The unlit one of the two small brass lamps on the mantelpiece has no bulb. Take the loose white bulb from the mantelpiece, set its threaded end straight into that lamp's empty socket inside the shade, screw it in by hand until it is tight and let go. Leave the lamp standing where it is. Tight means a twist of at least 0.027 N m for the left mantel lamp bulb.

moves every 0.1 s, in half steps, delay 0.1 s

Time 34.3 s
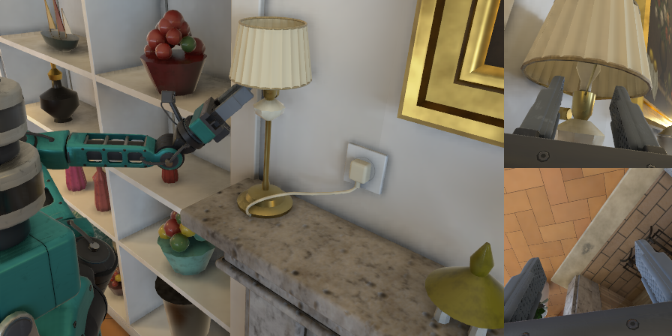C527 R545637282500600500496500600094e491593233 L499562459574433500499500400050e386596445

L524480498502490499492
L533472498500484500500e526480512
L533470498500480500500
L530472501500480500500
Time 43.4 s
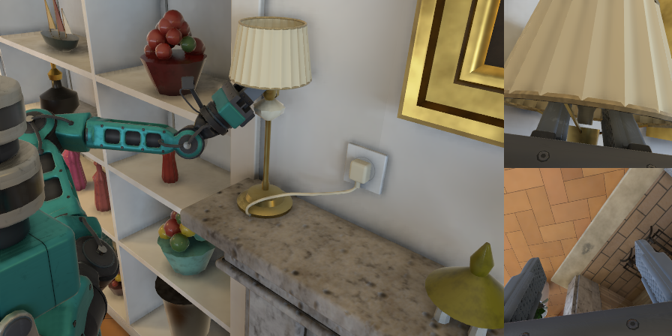C527 R545637282500600500496500600094e491593233 L510552459572433517523500403032e397586449

L502500499500522500497
L500500497500546500496
L499500498500558500509e503566531
L500500497500558500500
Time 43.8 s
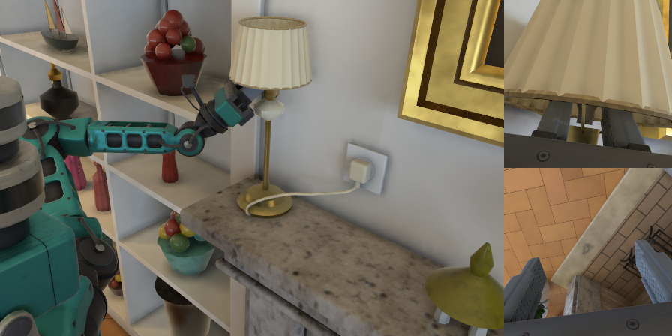C527 R545637282500600500496500600094e491593233 L510552459574433504505500400032e396594452

L500500497500544500510
L500502500500520500506
hold
L500500500500500500500
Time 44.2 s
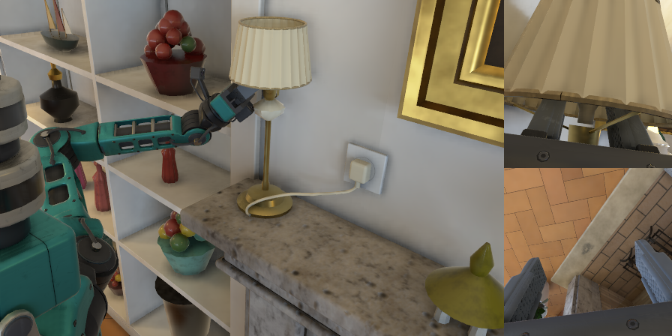C527 R545637282500600500496500600094e491593233 L511552459572433481474500403042e399599456

hold
hold
L500498500500488500500
L498498501500464500500e487498490
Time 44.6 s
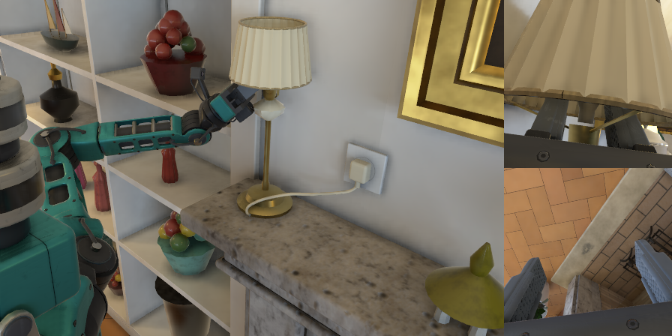C527 R545637282500600500496500600094e491593233 L511552459572433482475500403038e399599456

L498498501500448500500e483482483
L500500500500444500500
L501502502500446500493
L501504504498466501500
